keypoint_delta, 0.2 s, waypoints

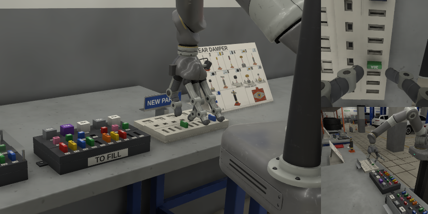R 91 383 1219, 1 100 -1, 62 -2 -78, 36, tips 0 -30 176, 30 121 161, 0 29 178, -30 122 159. Camera 1317, 1 29 96, 100 -4 0

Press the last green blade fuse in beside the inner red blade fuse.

R501517499499499501499500501t500500500i500504496m500500500r500503497
